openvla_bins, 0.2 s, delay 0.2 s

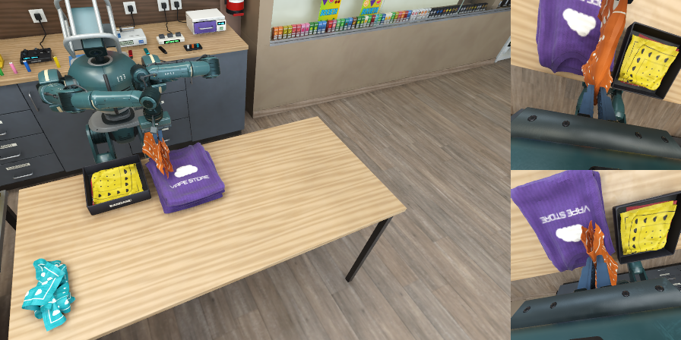R -392 -123 1247, -11 63 77, -90 27 -35, 5. L -451 -214 1335, 0 77 64, -90 28 -34, 9. Base. Camera 1102, 6 -69 -72

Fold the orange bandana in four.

128 129 129 128 128 128 10 128 130 129 128 128 128 12 128 128 128
